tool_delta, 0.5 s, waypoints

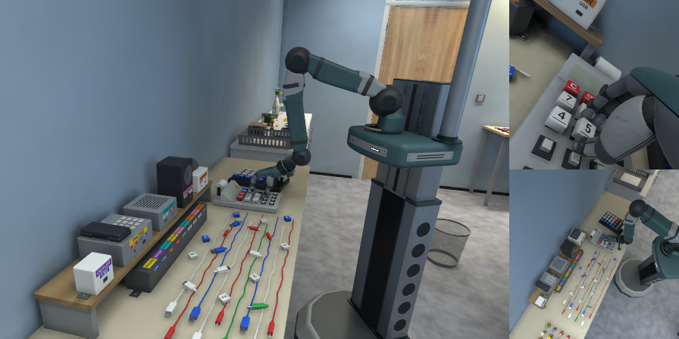R 39 522 1227, -26 97 -3, -92 -23 33, 23, tips 15 26 124, 24 63 125, 6 65 125. Base. Camera 1373, 2 32 95, 100 -5 0

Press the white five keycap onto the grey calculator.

R501487488517492492514t500495500i500510500m500508500 B500500500
